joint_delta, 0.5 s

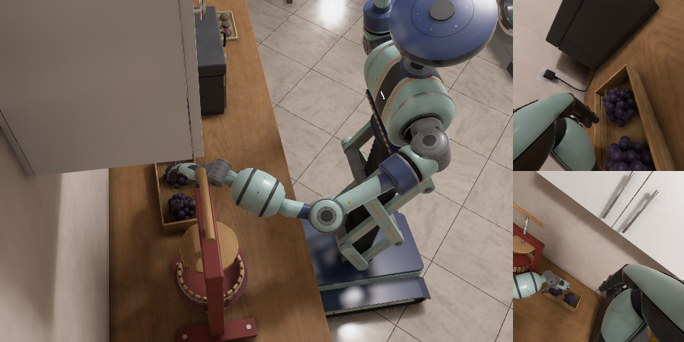R joints 167 1 -94 43 -59 116 -132, 314 -4 734, 0 0 -100, 100 0 0, 96, tips 15 -12 123, 21 106 124, 4 106 125, -13 107 122. L joints 67 20 -54 63 64 -58 -41, 744 94 101, 35 10 -93, -41 91 -6, 95, tips 15 9 124, 21 -101 126, 4 -102 126, -13 -103 122. Torso joints 460. Camera 731 1001 1450, -13 -57 -81, -98 17 4

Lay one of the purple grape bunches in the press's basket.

L468485498452478555485501t500504499i500495499m500496499r500496499
